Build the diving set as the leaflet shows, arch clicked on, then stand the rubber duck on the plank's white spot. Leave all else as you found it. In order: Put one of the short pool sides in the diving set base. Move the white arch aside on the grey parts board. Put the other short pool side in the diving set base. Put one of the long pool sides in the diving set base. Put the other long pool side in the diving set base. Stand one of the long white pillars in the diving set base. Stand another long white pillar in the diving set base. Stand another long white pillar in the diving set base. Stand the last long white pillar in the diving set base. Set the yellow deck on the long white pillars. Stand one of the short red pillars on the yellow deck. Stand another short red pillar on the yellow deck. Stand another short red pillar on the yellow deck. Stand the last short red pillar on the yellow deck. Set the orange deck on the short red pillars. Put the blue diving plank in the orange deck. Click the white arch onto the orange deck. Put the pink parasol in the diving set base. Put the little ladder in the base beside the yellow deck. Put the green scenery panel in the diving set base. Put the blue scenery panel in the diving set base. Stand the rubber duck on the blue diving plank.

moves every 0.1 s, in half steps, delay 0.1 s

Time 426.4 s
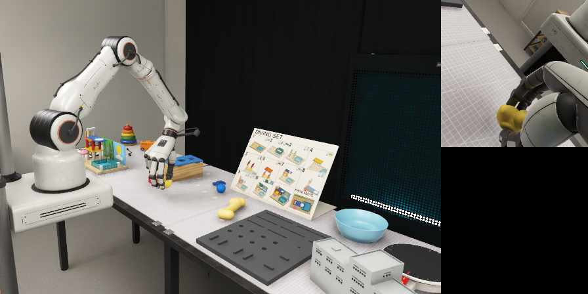C515 R442638602500600500461500408040t522538676i533599677m509599677r486559582l469558575e409504570

Rt500503499
R499496497t500503500
R499482497
R498462499
R491438507500496500500t500504500i500498500m500498500
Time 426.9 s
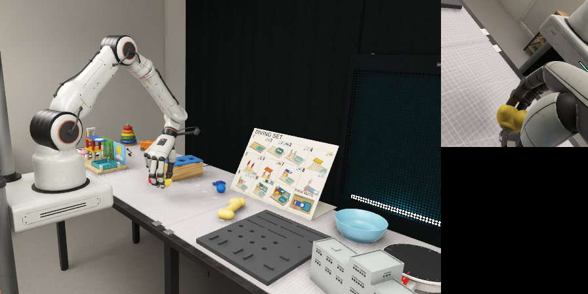C515 R442635602500600500461500408039t522538676i533598678m509599677r486560582l469559574e408504570

R478426517500488500500
R458438536500478500500t500504499i500497500m500497499
R443462550500470500500
R440478555498466499500t500502500m500498500r500500501l501499501
R438482554500464500500t500501500i500499500r500499503l501499502
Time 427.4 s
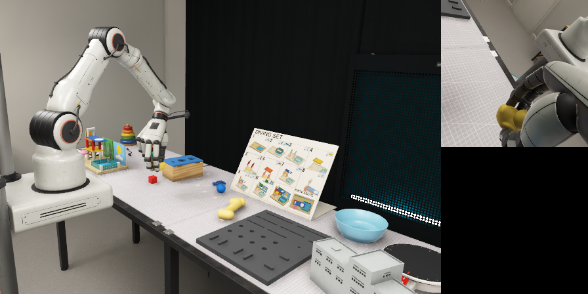C515 R432620611500600500479500402036t522539676i534597678m509597677r486560582l469559574e399497568

R441484553500464500500t500501500m500499500r500499504l501499503
R443484550500466500500r500499504l501499504
R445484546502466501500t500501500r500499504l501499504
R445484546502464501500r500499504
R446484547502464501500l500499502
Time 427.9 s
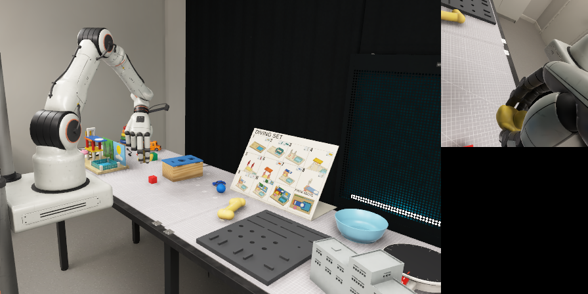C515 R417616626500600500513500401038t522537677i534597678m509598678r486558588l470556580e388498573

R446484547502464501500r500500502l500500502
R447484546502464501500m500499500
R450484545500464500500r500500502
R451486543500466500500l501500501
R451486543502466501500
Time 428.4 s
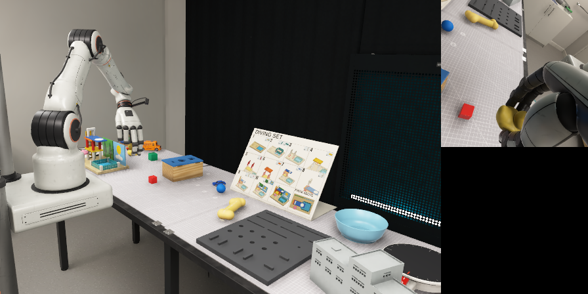C515 R402612639500600499546499411039t521537677i534597678m509598678r486558591l469556582e377500576

R450486545502464501500
R448484544503464499500
R448484544503464499500
R451484543502464501500
R451486543502464501500
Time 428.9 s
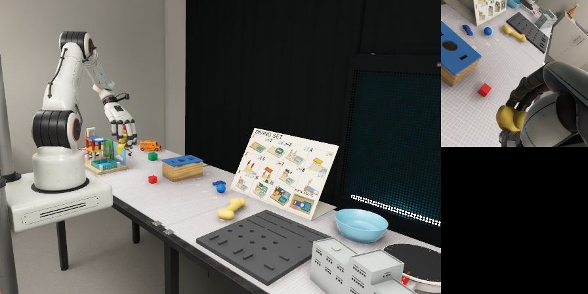C515 R389609652500600499573499432039t521537677i534597678m509598678r486558591l470556583e368501578

R450484545503464502500
R450484545502464501500
R449484547502464501500
R447486546502466501500
R447484546503464502500
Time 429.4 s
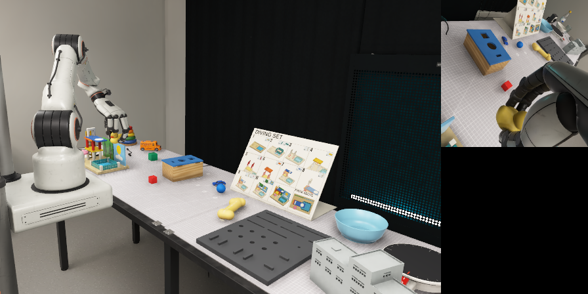C515 R375605665500600499592500461039t521537677i534597678m509598678r486558591l470556583e361504579

R446482547503464502500
R446482547502464501500
R444484551503464499500
R443482552504464500500
R441482553503464502500
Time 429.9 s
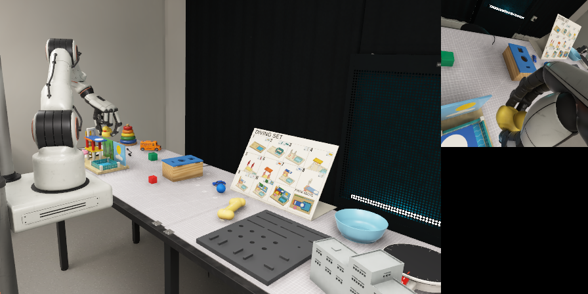C515 R360601680500600499600500494039t521537677i534597678m509598678r486558591l470556583e354508581

R442482554502466501500
R447494550502470501500
R455506541503474502500
R475518522503486502500
R491524507
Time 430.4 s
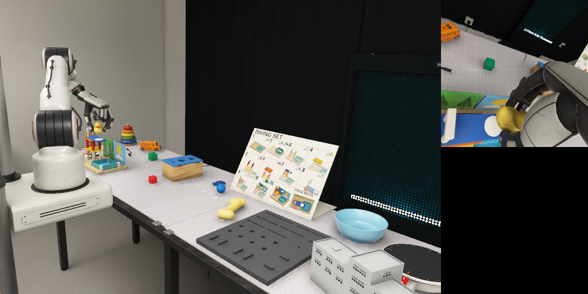C515 R346600693500600499597500522039t521537677i534597678m509598678r486558591l470556583e348515585

R500518500503500502500
hold
R502498497
hold
hold
